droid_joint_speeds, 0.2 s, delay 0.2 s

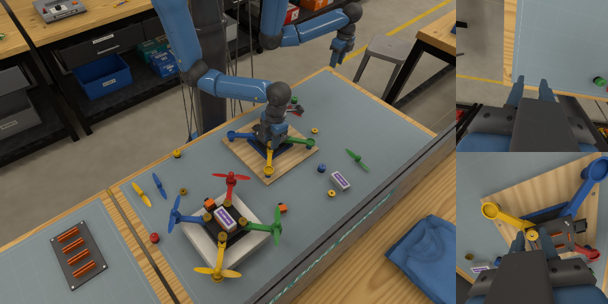R joints -31 8 97 0 -105 119, 427 -10 883, 0 0 -100, -100 -3 0, 33. L joints 67 -9 121 0 -112 -57, 191 480 910, 0 0 -100, 18 -98 0, 33. Torso joints 748. Base. Camera 984 -478 1720, -55 29 -78, 47 88 0

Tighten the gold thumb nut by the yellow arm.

[0.01, 0.00, 0.00, 0.01, 0.00, -2.05, 0.64, 0.00, 0.00, 0.00, 0.00, 0.00, 0.00, 0.65, 0.000, 0.000, 0.000, 0.00]
